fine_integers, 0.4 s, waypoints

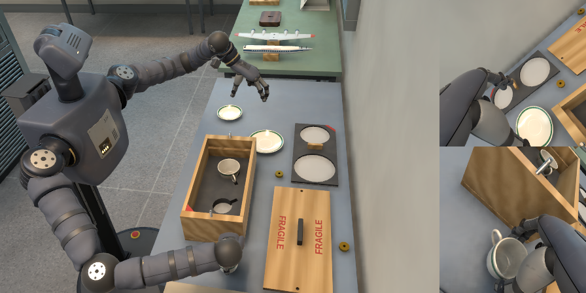R 557 -169 45, 0 0 -100, -26 96 0, 62, tips 15 7 125, 24 83 125, 6 84 125, -10 40 66, -21 39 60. L 506 343 298, 0 0 -100, -100 0 0, 96, tips 15 12 123, 23 -106 124, 6 -106 125, -10 -40 67, -21 -39 60. Base. Camera 788 -762 1054, -26 71 -66, 95 29 -7
55673,-16856,4540,-4176,31125,-2,6223,1520,665,12463,2378,8349,12530,593,8428,12522,-992,4035,6602,-2144,3888,5978,50595,34256,29757,22215,-22203,3,9600,1515,1231,12299,2323,-10554,12429,594,-10619,12530,-1000,-3995,6651,-2125,-3914,6003,0,0,0

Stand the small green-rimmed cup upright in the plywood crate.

55675,-16862,4538,-4175,31126,-2,4306,1523,1678,12412,2342,7766,12489,590,7838,12489,-992,4035,6402,-2095,3888,5778,50584,34244,29777,22219,-22203,9,9600,1508,1203,12307,2307,-10568,12423,600,-10621,12530,-1006,-4012,6653,-2102,-3917,6008,0,0,0
